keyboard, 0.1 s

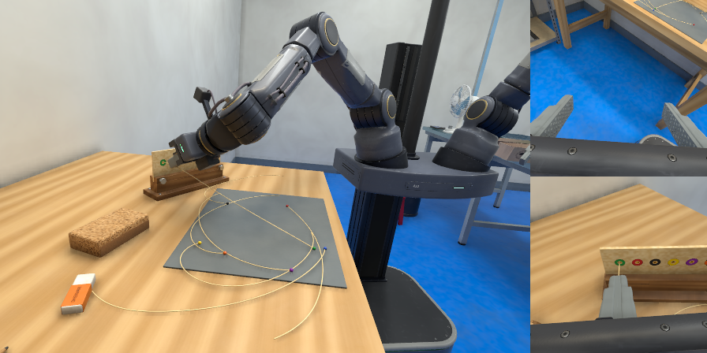R -183 186 632, -69 53 49, 57 -1 82, 0. L 650 139 628, -69 60 -39, -55 -10 83, 110. Camera 1077, 2 31 95, 100 -7 0

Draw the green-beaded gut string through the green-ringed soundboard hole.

R> a5 f1 w4
